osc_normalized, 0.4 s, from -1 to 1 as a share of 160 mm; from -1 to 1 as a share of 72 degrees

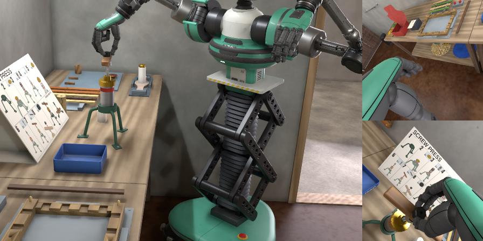R 603 -185 1129, 1 1 -100, 81 -58 0, 18, tips 15 29 124, 24 60 125, 5 63 125, -10 40 60, -21 39 54. L 417 397 1198, 0 0 -100, -100 0 0, 96, tips 15 12 123, 21 -106 124, 4 -106 125, -13 -107 122, -28 -104 102. Base. Camera 1638 1009 1472, -73 -59 -35, -65 76 5

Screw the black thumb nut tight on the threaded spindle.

[-0.001, -0.002, -0.007, -0.001, -0.002, -0.531, 0.94, 0.000, 0.000, 0.000, 0.000, 0.000, 0.000, 0.000, 0.000, 0.000, 0.001, 0.005, -0.008, -0.002, 0.007, -0.011, 0.000, 0.000, 0.000, 0.000, 0.000, 0.000, -1.00, 0.000, 0.000, 0.000, 0.000, 0.000, 0.000, 0.000, 0.000, 0.000, 0.000, 0.000, 0.000, 0.000, 0.000, 0.000, 0.000, 0.000, 0.000]
